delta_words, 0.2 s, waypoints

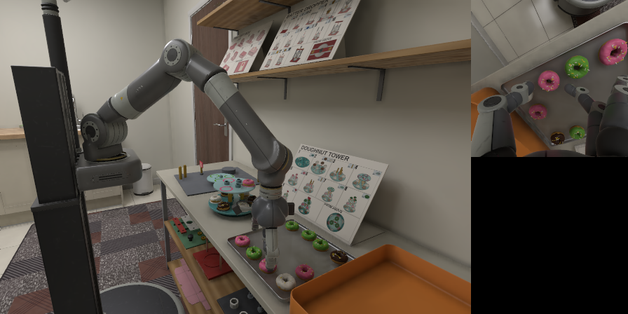R 93 429 611, 0 100 0, 0 0 100, 57, tips 0 -41 176, 30 122 159, 0 39 178, -30 125 157. Base. Camera 1246, 0 24 97, 100 0 0

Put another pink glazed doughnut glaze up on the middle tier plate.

R down 27 away 1 tipaway 0 open 1t500500500i500503497m500500500r500500500 B500500500
